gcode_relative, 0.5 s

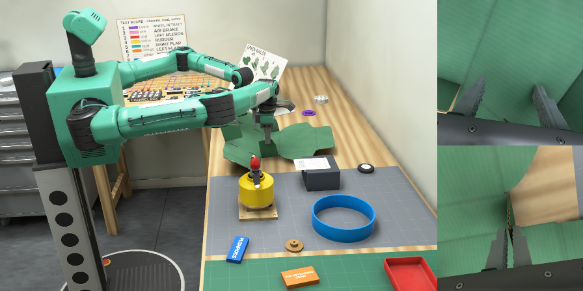R 685 -21 78, -1 -1 -100, -28 -96 1, 8. L 633 158 76, 1 -3 -100, -100 0 -1, 65. Base. Camera 346 -1496 809, 9 89 -44, 99 -13 -7

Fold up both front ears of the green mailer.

T1 G91 G1 X0.4 Y-2.6 Z-10.8 A0.1 B0.1 C0.5 S0.0
T2 G91 G1 X-5.0 Y-5.8 Z2.2 A-3.1 B-0.3 C11.6 S64.9
